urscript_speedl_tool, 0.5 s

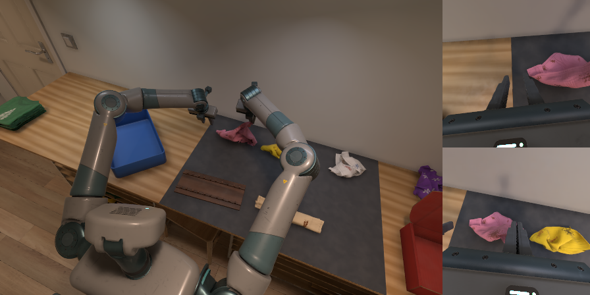R 177 760 873, 17 87 47, 94 0 -33, 2. L -43 829 934, 14 88 45, 96 -1 -29, 35. Base. Camera 1820, 3 74 67, 100 -3 0

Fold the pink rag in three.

speedl(in_tool([0.000, -0.001, 0.000, 0.00, 0.00, 0.00]), a=5) # right
rq_move(244) # right
speedl(in_tool([0.004, 0.039, 0.028, 0.07, -0.14, -0.16]), a=5) # left
rq_move(185) # left
set_base([0.000, 0.000, 0.000])
